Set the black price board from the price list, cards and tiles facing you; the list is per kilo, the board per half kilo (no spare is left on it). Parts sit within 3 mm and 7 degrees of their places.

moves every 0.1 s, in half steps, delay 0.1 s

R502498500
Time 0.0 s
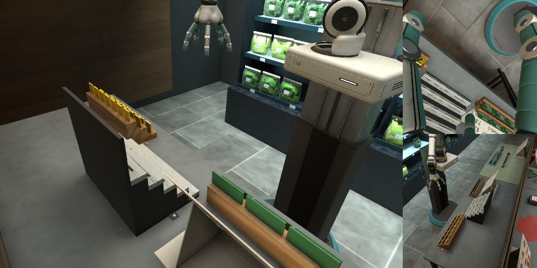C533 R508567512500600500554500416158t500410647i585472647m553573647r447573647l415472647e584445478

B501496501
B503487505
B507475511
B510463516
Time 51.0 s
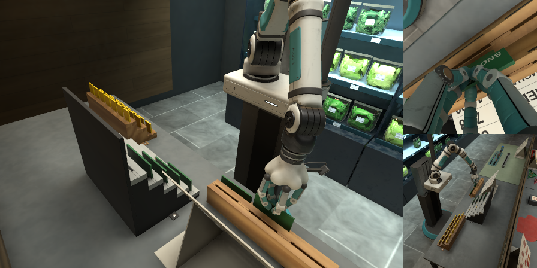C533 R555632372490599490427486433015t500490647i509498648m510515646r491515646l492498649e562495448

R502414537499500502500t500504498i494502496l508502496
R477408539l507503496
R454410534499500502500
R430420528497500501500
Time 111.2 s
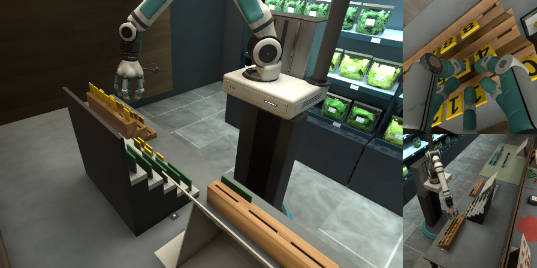C533 R429615497491599490428486432032t500476647i523493647m514519647r486520647l478493647e515490503

R446522589
R447524587
R445526586
R444528584499502502500
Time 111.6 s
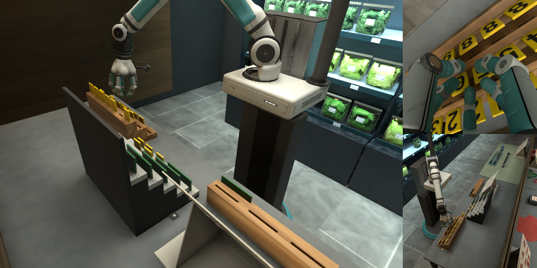C533 R417620516491599490428486432032t500476647i523493647m514519647r486520647l478493647e505498511

R445530582
R443530579
R449528571
R455526558
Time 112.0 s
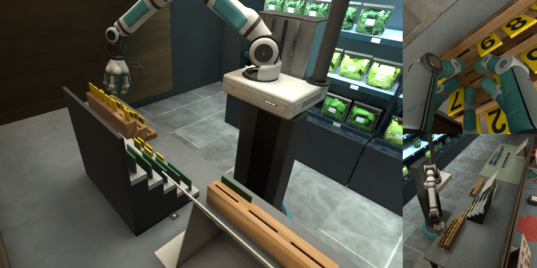C533 R404627535491599489427486433032t500476647i523493647m514519647r486520647l478493647e494511520

R466520541
R476516525
R487510512
hold
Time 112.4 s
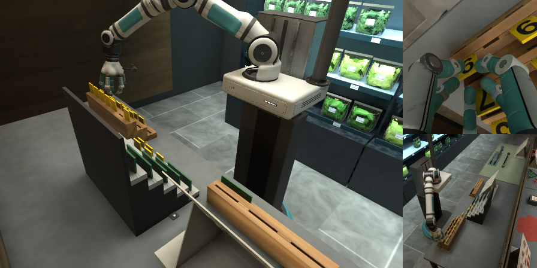C533 R396632544491599489427486433032t500476647i523493647m514519647r486520647l478493647e488522525

hold
hold
hold
hold
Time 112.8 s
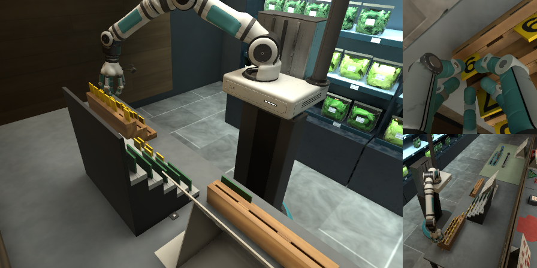C533 R395633545490599490427486433032t500476647i523493647m514519647r486520647l478493647e488523525

hold
R503496497
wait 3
R502508501502502501500
R504518499
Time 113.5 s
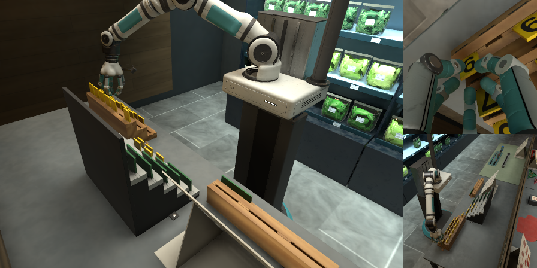C533 R395633544490599490427486433032t500476647i523493647m514519647r486520647l478493647e488523525

R504522499
R504518501t500502500i498501500m499498500r502498500l502500500
R502512501t500505500i495502500m497495500r504495500l506501500
R503508499i495502500
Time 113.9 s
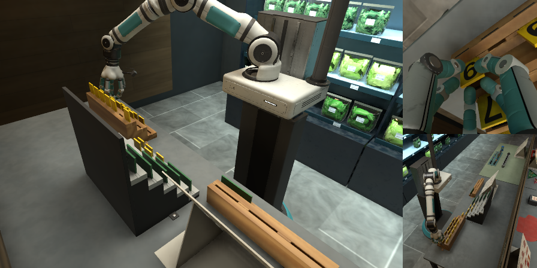C533 R395638545490599491427486433031t500477647i522493647m514519647r486519647l478493647e487525525

Rt500505500i494502499m496495499r504495499l506502499
Rt500505500i494502499m496495499r504495499l506502499
Rt500505500i495502500r503495500l505502500
Rt500505500i495502500m500500499r500499500l505502500
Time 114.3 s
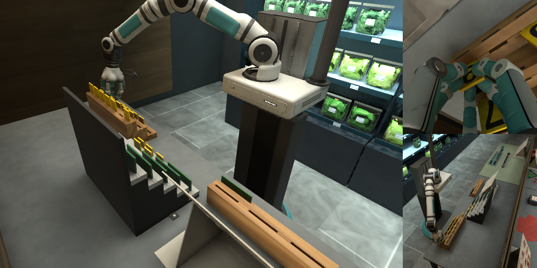C533 R395639544490599491427486433018t500483647i516494647m510514647r490514647l484495647e486526525

Rt500505500i494502499m501501499l505503499
Rt500505500i494503499l506503499
Rt500505500i494503499l506503499
Rt500506499i494503499l507503499
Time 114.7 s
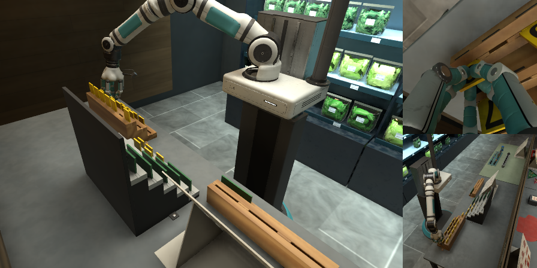C533 R395639544490599491427486433015t500488647i512495647m510515647r490514647l488496648e486525525

R502490501t500506499i492503501l508503501
R502484501t500503498i491502499m499497499r502495498l509502499
R502476501t500505497i492502495m497495498r504493497l508502494
R507470498t500505496i493502492r504493496
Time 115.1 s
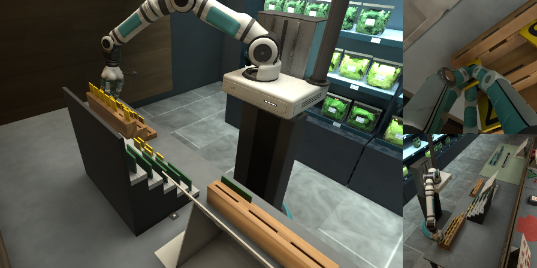C533 R395638545490599491427486433016t500490648i510497651m511516647r490516648l490497651e487525525

R521462495i494502493
R538458490i494502495
R552450481m499496498l506502496
R560444469t500504498
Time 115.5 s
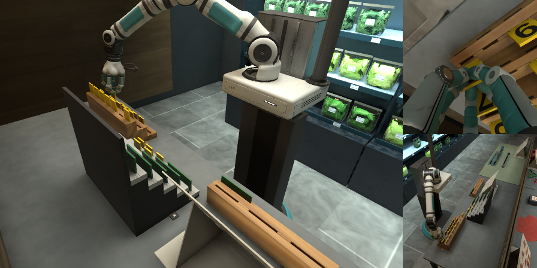C533 R399630543490599491427486433013t500491647i510497647m509515646r492514647l490497648e491517524

R566444452501500498500i494502497
R568448442
R565452432t500503498l505503496
R563456425i495502496
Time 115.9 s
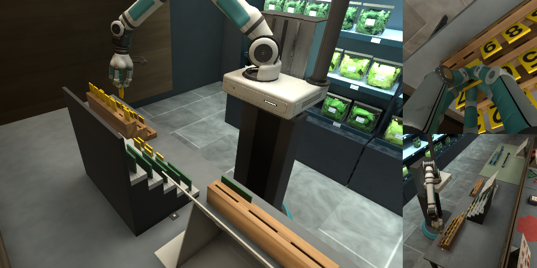C533 R412619534490599491427487433013t500491647i510497648m509515646r492514647l490497648e502502518

R559462419501500498500
R556466416l505503497
R553470413i495503497
R552474410t500503498
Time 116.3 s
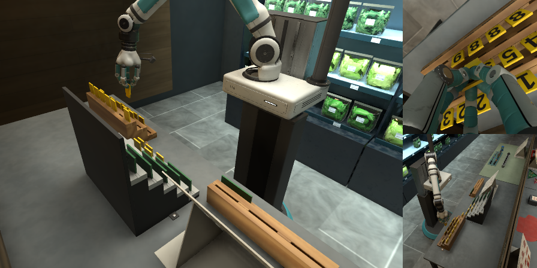C533 R424612519490599492427487433013t500491646i510497647m509515646r492514647l490497647e515491510

R548480409501500498500
R544484408
R541488404l504503497
R537492403499498497500
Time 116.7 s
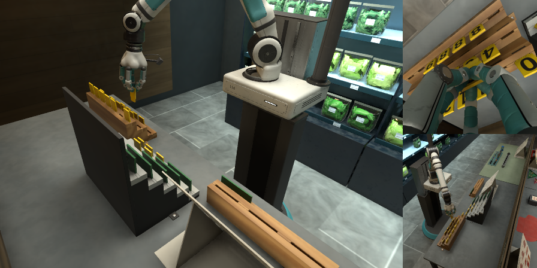C533 R434607499490599493426488433013t500491646i510497647m509515646r492514647l490497647e524485502

R534498402i496503497l504504497
R531506403
R525514403
R519522402t500502498
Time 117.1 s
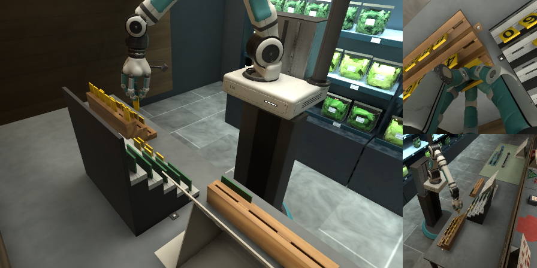C533 R443606475491599493427489433013t500491646i510497647m509515646r492514647l490497647e528484496

R509532405501500498500
R500540413
R491546431
R484546450l503504498
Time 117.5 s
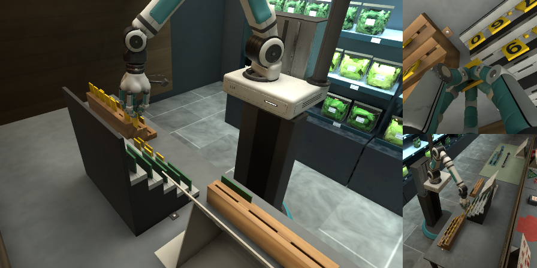C533 R445614454492600494427491433013t500490645i510497647m509515646r492514647l490497647e523487487

R486538469
R489528483
R493512491
hold
